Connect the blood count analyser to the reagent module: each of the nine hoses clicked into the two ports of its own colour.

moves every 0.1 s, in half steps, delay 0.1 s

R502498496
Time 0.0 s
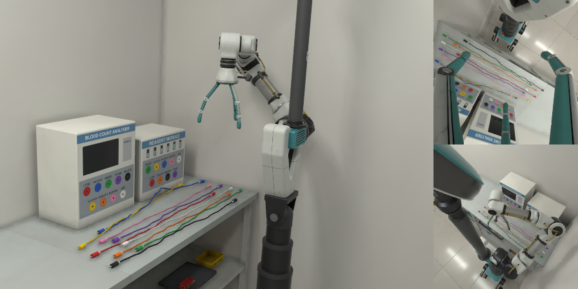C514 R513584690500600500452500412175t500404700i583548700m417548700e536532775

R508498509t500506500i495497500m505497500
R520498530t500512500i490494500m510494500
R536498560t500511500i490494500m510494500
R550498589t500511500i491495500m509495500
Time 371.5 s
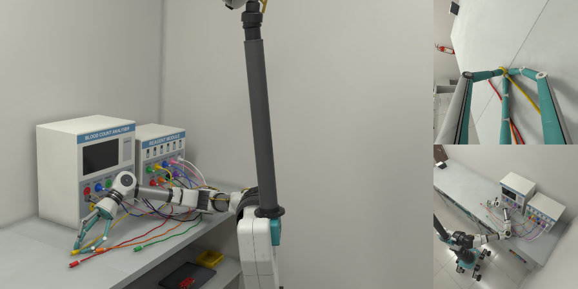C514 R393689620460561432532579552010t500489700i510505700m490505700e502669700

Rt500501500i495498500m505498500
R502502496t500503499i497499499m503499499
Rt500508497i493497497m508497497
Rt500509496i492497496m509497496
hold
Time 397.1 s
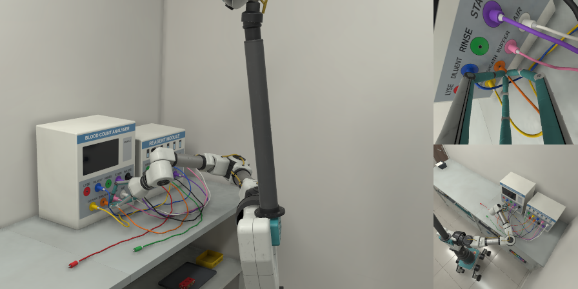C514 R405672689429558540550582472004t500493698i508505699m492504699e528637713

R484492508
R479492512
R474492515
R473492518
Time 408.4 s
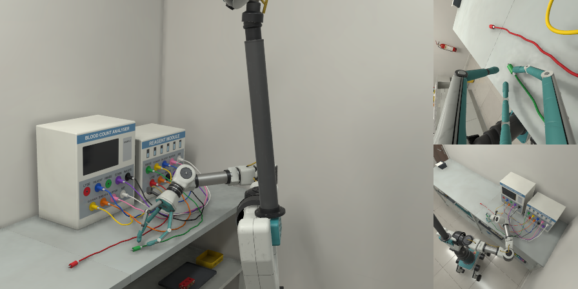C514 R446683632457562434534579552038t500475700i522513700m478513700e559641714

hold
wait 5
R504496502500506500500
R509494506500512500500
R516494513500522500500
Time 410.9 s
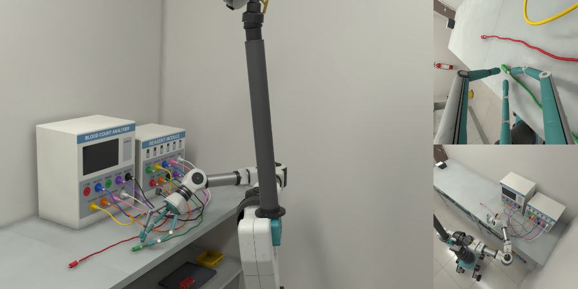C514 R445686634444562444544579543025t500480700i517510700m485509700e566642712

R492520488t500501500i498499500
R497514492t500505499i493496498m508495498
R496510493t500502500i499499500m501499500
R494504492t500504499i496498499m503498499
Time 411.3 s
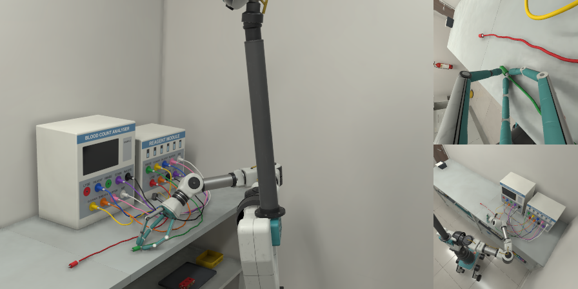C514 R444689633444562444544579543013t500485699i511506699m490506699e564642713

R496500491t500500501i502501501m497502501
R497498492
R499498496i503502501
R503500498i502503501m497502501
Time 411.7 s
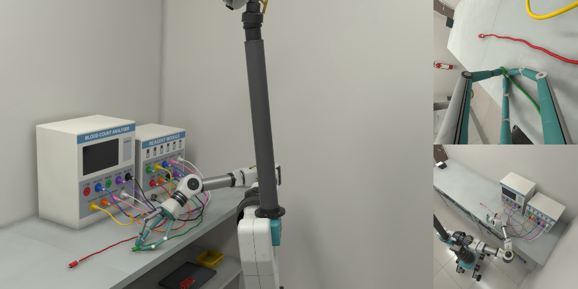C514 R443689632444562444544579543014t500485700i512506699m489506699e563642713

Ri502503501
hold
Ri502504501m498503501
Ri502504501
hold
Ri502505501m497504501
Rt500506500i496500501m503499501
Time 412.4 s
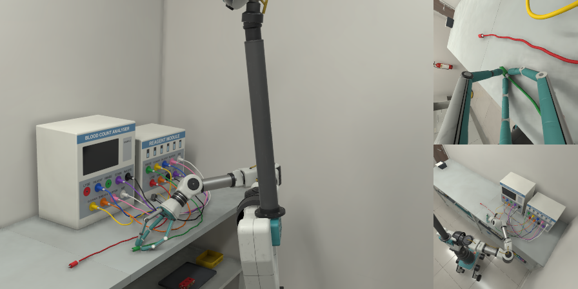C514 R443689632444561444544579543015t500485700i513506699m488506699e563642713

R501502497i496499500
R501504497t500506499i495499500m504499500
Rt500503499i498500499m502500499
Rt500507498i493498498m507498498
Rt500510496i490496496m510496496
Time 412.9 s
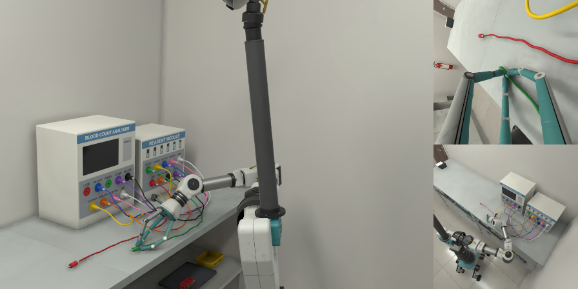C514 R443689632444561444544579543007t500490700i509504699m491504699e563642713

Ri491496497
Rm508496497
Rt500509497
R502500496
R502496496
R502492496
R502482496i493495497m507495497
R504466499i492496497m508496497
R507454503i492496497
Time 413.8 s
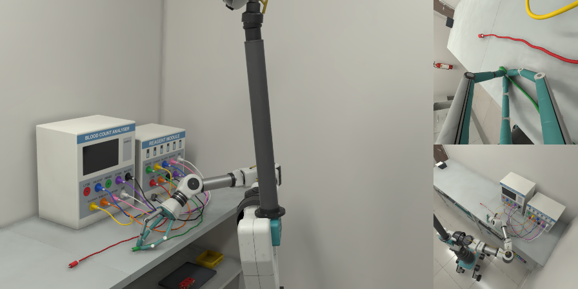C514 R444688632444562444544579543001t500495698i507503698m493503698e563642713

R509450506t500504499i493497498m507497498
R509458506t500505498i492496497m508495497
Rt500501502i499499502m501499502
Ri498499502
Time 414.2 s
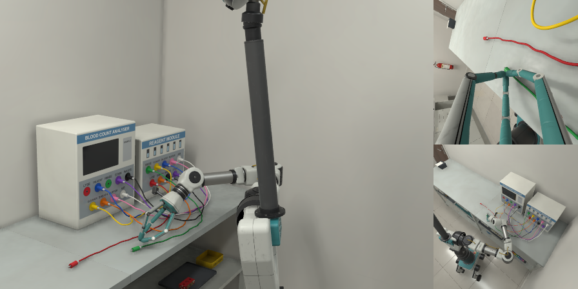C514 R445681634444562444544579543000t500495698i505503698m495503698e565641713

Rt500503501i497498501m503498501
Rt500504499i494497498m505497498
R503498498t500505498i494496497m506496497
R509500503t500497499i500500498m499500498
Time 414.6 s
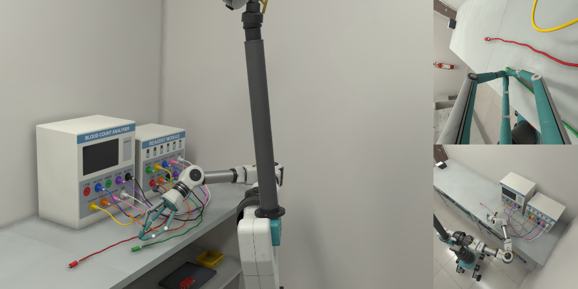C514 R445680634444562444544579543000t500495700i505503700m495503700e565641713

R513504508500498500500t500486499i511506499m489506499
R517508511501496502500t500481500i516509500m484509500
R514510510t500485500i514508500
R512508507
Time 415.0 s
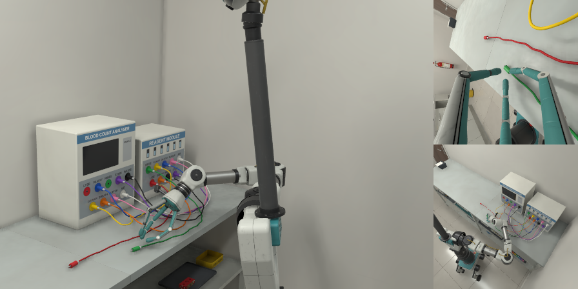C514 R447681636445562444543579544029t500478700i518510700m482510699e567641712

R508506502
hold
hold
hold
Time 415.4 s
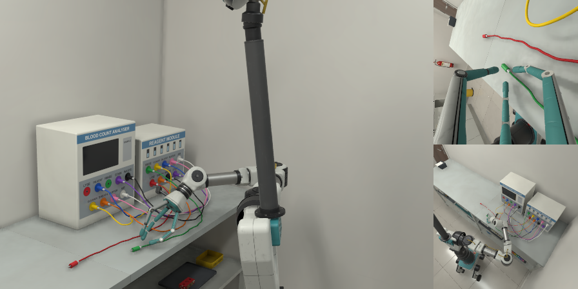C514 R448683636445561443543579544038t500475699i522512699m478512700e570641712

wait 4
R487510484t500504500i497499500m504498500
R475520473t500509500i492496500m505497500
R473528470t500505500i491495500m505497500
R480526477t500505500i496498500m505497500
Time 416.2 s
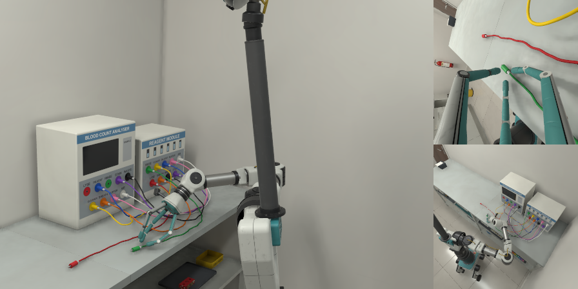C514 R445686634445561443543579544024t500482699i515509699m483510700e565641713

R492520488t500502499m503499499
R497514492t500507498i494497498m507496497
R497508492t500501500i499499500m502499500
R496504491t500503500i495497499m505497499
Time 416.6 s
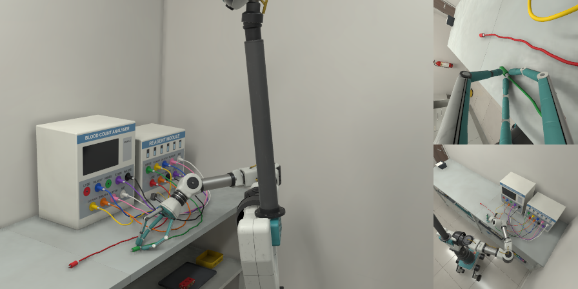C514 R443689632445561443543579544013t500487698i511507698m489506698e563641713

R496502491t500498501i502501501m498501501
R497500492t500499501m498501501
hold
R503498498i503502501m498502501
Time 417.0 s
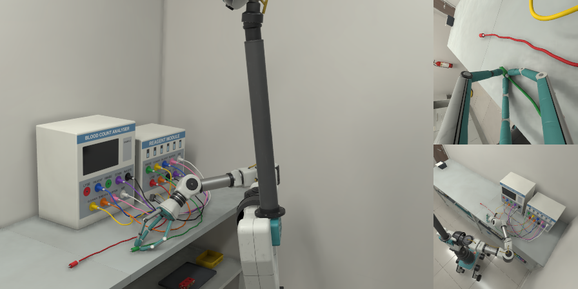C514 R443689632445561443543579544014t500485700i511506699m489506699e561642713

Rm498502501
Rm498503501
Ri502503501m498503501
Rm497503501
Ri502503502
Rm497504502
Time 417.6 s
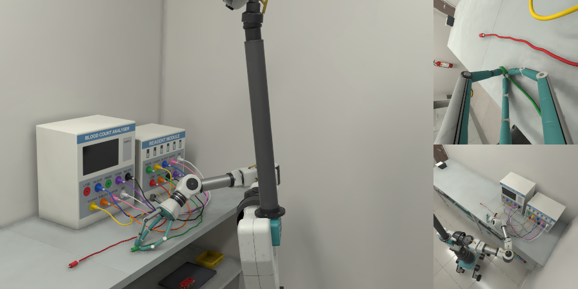C514 R443689632445561443543579544016t500485700i513506700m487506699e562641713

R501502497t500505500i496499501m503499501
R501504497i495498500m504499500
R499506496t500505500i494498500m505498500
Rt500501500i499501500m505498500
Rt500504498i495499498m504499498
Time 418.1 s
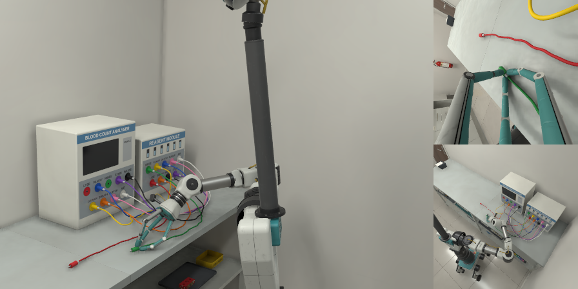C514 R443689632445561443542579544009t500488700i510504700m491503700e562641713

Rt500509496i490496496m508497496
hold
hold
R498502494t500508498m508497497
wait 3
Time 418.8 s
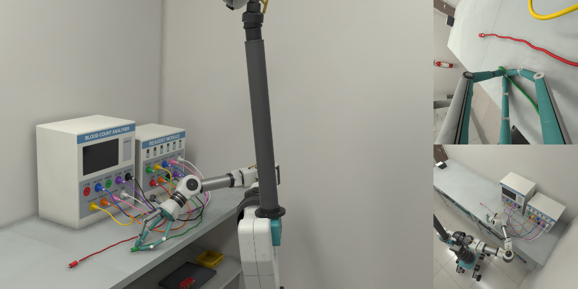C514 R443689632445561443542579544007t500489699i508503699m492503699e562642713

R501500494
R501498494
R501496494
hold
R499494496
R499490496
R499486496
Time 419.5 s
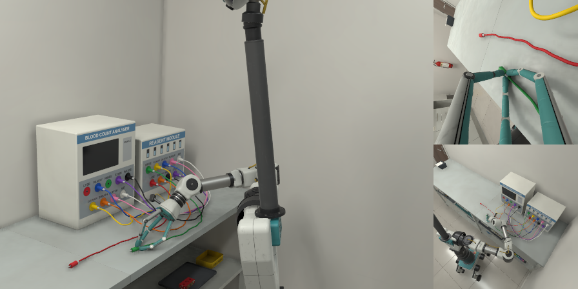C514 R443689632445561443543579544006t500490699i508504699m492504699e561642713

R502480496
R502476496i490495496m509495497
R502476496t500508497i489494495m510495496
R501482497t500509497i487493495m512494496
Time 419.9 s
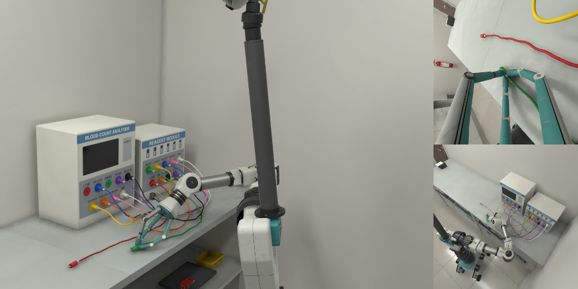C514 R443686631445561443543579544005t500491699i508504699m492504699e561641713

R501488497t500510496i486492494m513493494
Ri485492493m514492494
hold
hold
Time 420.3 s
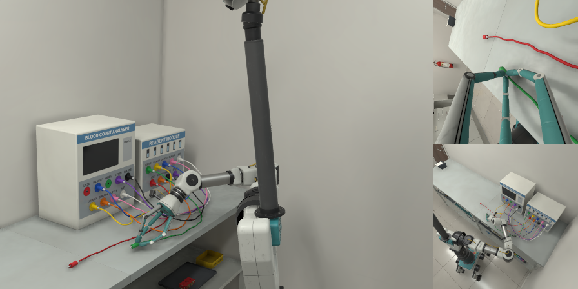C514 R443685631445561443543579544004t500493698i508504699m492504699e561641713

hold
R510488501500508500500
R517476508500516500500
R523458520498530501500
R521444532498538501500
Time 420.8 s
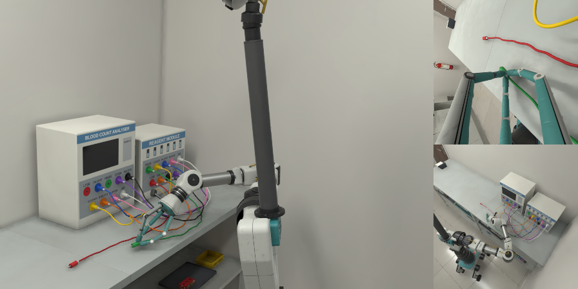C514 R443684632443561445544579543004t500493698i508504699m492504699e563641713

R512434543498544501500
R502432547498546501500e541502489
R493434550498548501500
R487438552498550501500
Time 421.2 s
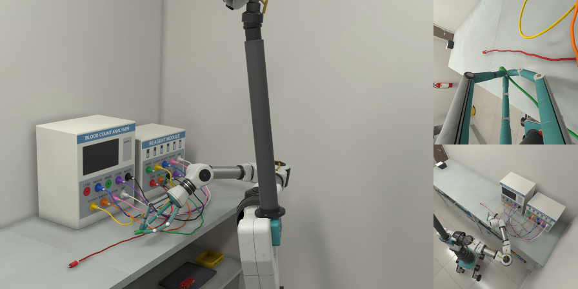C514 R445673641431560461553580529004t500493698i508504699m492504699e572641711

R482442556498550501500
R480444557497550502500
R475450560497548502500
R472452559497548502500
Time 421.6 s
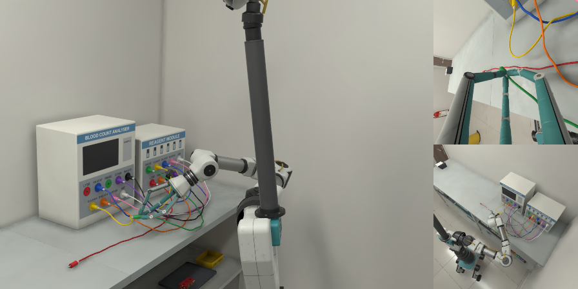C514 R442665650423560478558580515004t500493698i508504699m492504699e571640711

R469456562498550501500
R466460561498550501500
R465464562498550501500
R463468563498550501500
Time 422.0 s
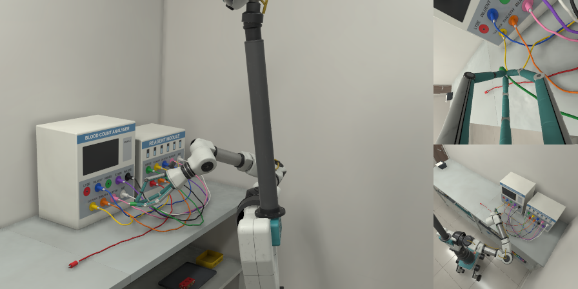C514 R436658663419559501559581495004t500493698i508504699m492504699e561638713

R461472564499550503500
R457478565499550503500
R454484564499550503500
R451490564498548501500
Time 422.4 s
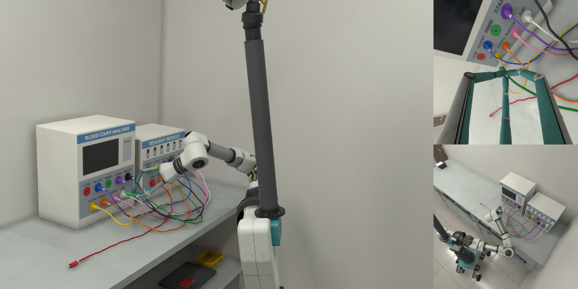C514 R430654674421558520555581481004t500493698i508504699m492504699e552636714

R446498563498540501500
R442502561500530500500e450492500
R447506550
R455504537501508502500
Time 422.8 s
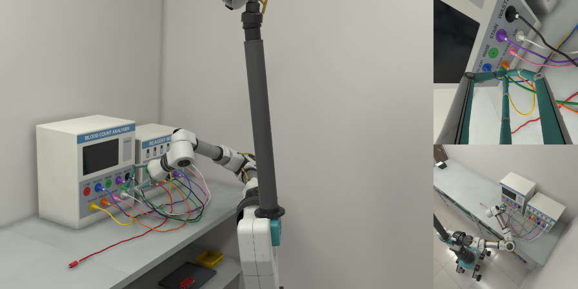C514 R420654687428558538548581467004t500493698i508504699m492504699e538634714

R470504523
R482500512
R491498504
hold
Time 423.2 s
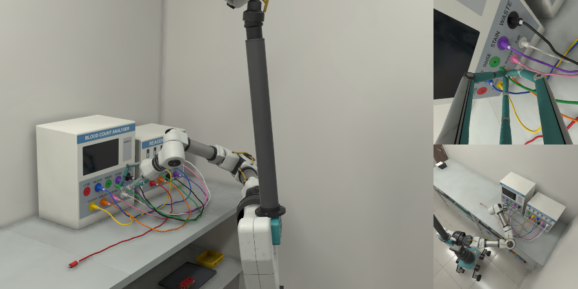C514 R415655692429558540547581466004t500493698i508504699m492504699e536635714

hold
hold
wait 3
R492496503
R482494509502500499500
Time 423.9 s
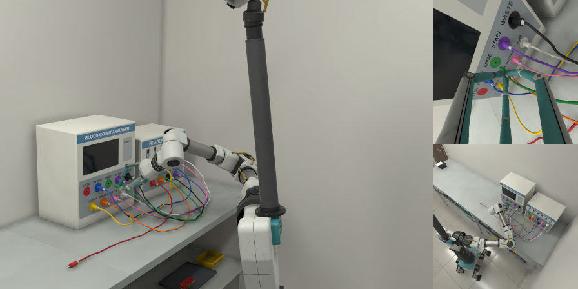C514 R415655692429558539547581466004t500493698i508504699m492504699e536635714

R475494512
R475496512
R479496509
R487496506
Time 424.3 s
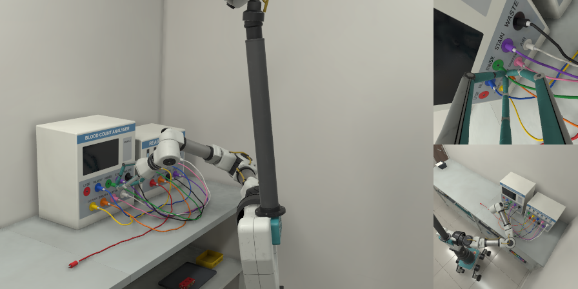C514 R411654695429558540548581467004t500493698i508504699m492505699e533635714

R491496504
R492496503
R489494505
R484494508
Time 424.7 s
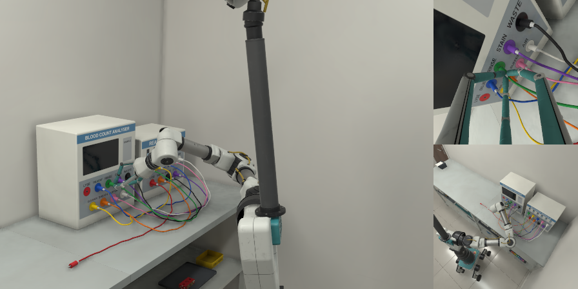C514 R409654696429558540548581467004t500493698i508505699m492505699e532635714

R479492512
R475492517
R475492517
R475494517i485489494
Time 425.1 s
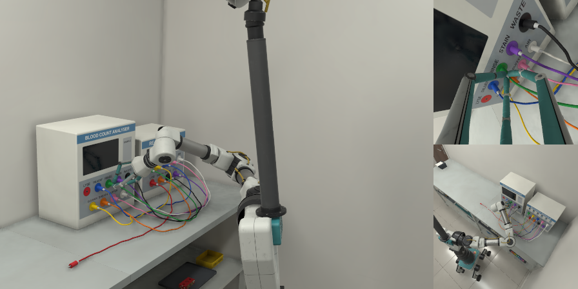C514 R407653696429559539548581466005t500497697i508508699m492508699e531635713

R477498516
R482500512
R495500503
R505502497
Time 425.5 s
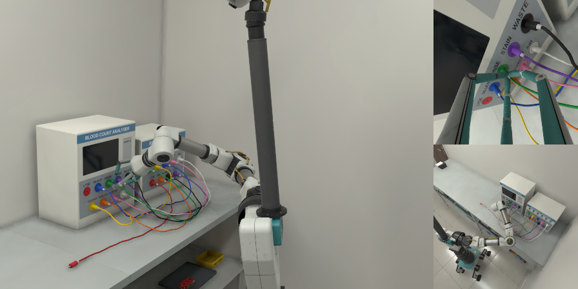C514 R406653697430559539549581466005t500499696i508509699m492510699e530635713

R510504493
R512502489
R511500491
hold
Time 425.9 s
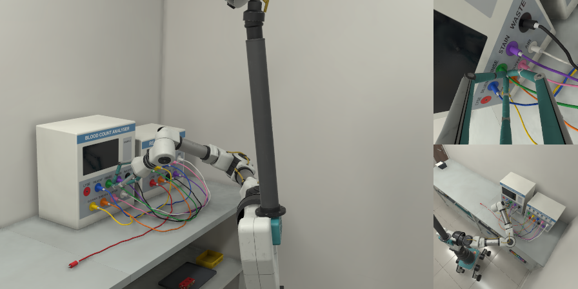C514 R407654696429558540548581467002t500496697i508504699m492504699e531635714

Rt500504499i488494495m511494496
Rt500501500i492497497m507498497
hold
Rt500495502i499501500m500502500
Rt500499501i493498498m506498499
Rt500502500i491497497m508497498
R501498497t500501499i493499497m506498498
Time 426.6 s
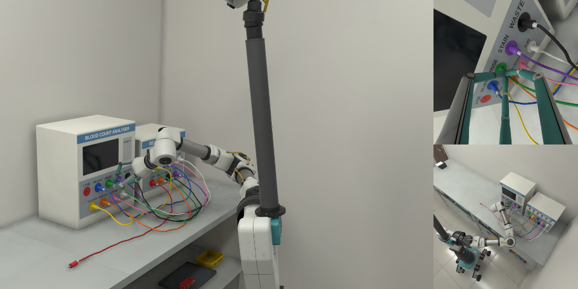C514 R408654696429558540548581467001t500494698i507501699m493502699e531635714

Rt500493500i502504499m497503499
R502492496t500484501i511509500m488509500
R512482489t500483502i514511501m485510501
R520470477500496500500i512508501
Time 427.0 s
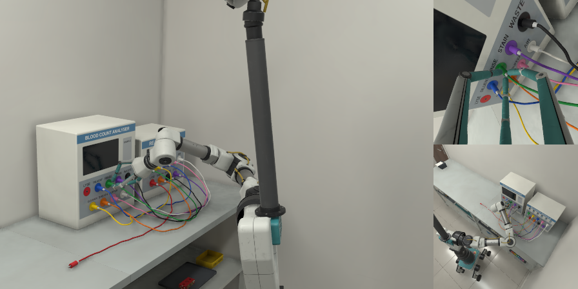C514 R408654696429558540548581467028t500478699i517510699m483510699e531635714

R527462461500488500500i505503501m495503501
R526460442502478499500
R521464428502466499500
R514474416502456499500
